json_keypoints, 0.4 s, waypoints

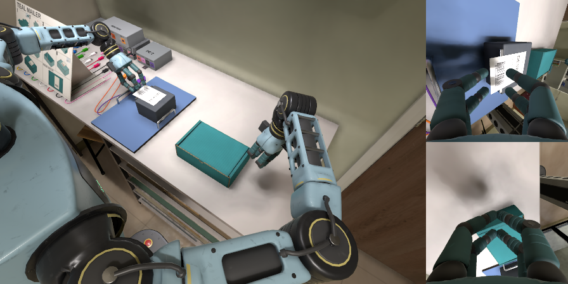R 513 -169 1008, -15 13 -98, -97 15 17, 0, tips 19 -6 131, 19 7 130, -19 6 130, -19 -7 130. L 458 406 979, 12 -63 -76, 15 -75 64, 28, tips 19 22 131, 19 -22 131, -19 -22 131, -19 23 131. Base. Camera 129 -323 1591, 45 41 -80, 70 -71 3
{"right": {"points": [531.4, -185.2, 1125.6, 522.7, -170.8, 1006.3, 503.2, -167.9, 1009.8], "thumb": [18.6, -6.0, 130.6], "index": [18.6, 6.9, 130.4], "middle": [-18.6, 6.1, 130.1], "ring": [-18.6, -7.0, 130.3]}, "left": {"points": [443.4, 481.8, 1071.3, 461.6, 388.0, 994.9, 454.5, 423.9, 964.0], "thumb": [18.7, 22.0, 131.0], "index": [18.6, -22.1, 131.3], "middle": [-18.6, -22.1, 131.3], "ring": [-18.6, 22.6, 131.0]}, "base": [0.0, 0.0, 0.000]}

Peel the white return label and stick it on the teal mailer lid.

{"right": {"points": [531.5, -185.4, 1125.4, 522.9, -170.8, 1006.2, 503.4, -167.9, 1009.7], "thumb": [18.6, -3.6, 129.6], "index": [18.6, 2.9, 128.3], "middle": [-18.6, 3.1, 128.5], "ring": [-18.6, -2.8, 129.4]}, "left": {"points": [446.6, 466.5, 1057.5, 465.0, 372.6, 981.1, 457.7, 409.0, 950.0], "thumb": [18.7, 22.5, 131.8], "index": [18.6, -23.0, 131.5], "middle": [-18.6, -23.0, 131.5], "ring": [-18.6, 22.1, 131.5]}}
